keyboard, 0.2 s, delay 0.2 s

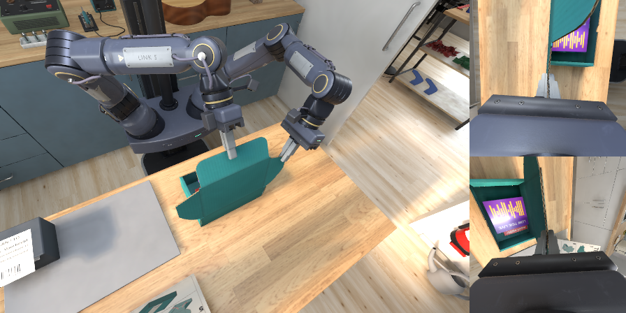R 35 435 309, 28 83 -48, 41 -56 -72, 3. L 200 513 363, -29 91 -29, -48 12 87, 2. Base. Camera 714, 8 82 57, 99 -10 0

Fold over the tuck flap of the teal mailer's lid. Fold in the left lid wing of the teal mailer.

R> a3 f9 w5 k10 l6 x3 L> x2
